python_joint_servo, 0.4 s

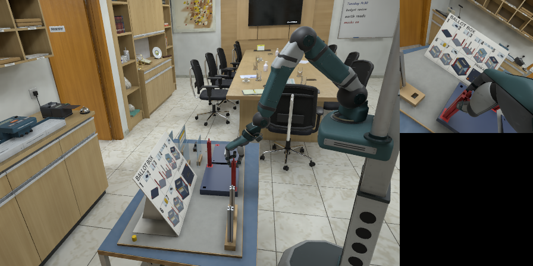R joints -38 39 122 -20 19, 452 337 175, -8 18 -98, 92 39 0, 5, tips 16 33 124, 16 61 125, 7 45 63. Torso joints 817. Base. Camera -14 1274 807, 52 -75 -41, -83 -55 -4
arm.servo_j([-0.662, 0.683, 2.133, -0.348, 0.324])
arm.gripper.move(0.005)
arm.move_thumb(0.016, 0.033, 0.124)
arm.move_index(0.016, 0.061, 0.125)
arm.move_middle(0.007, 0.045, 0.063)
torso.move(0.817)
base.move(0.000, 0.000, 0.000)

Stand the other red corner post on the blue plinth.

arm.servo_j([-0.662, 0.685, 2.133, -0.349, 0.324])
arm.gripper.move(0.019)
arm.move_thumb(0.016, 0.021, 0.124)
arm.move_index(0.016, 0.072, 0.125)
arm.move_middle(0.007, 0.045, 0.065)
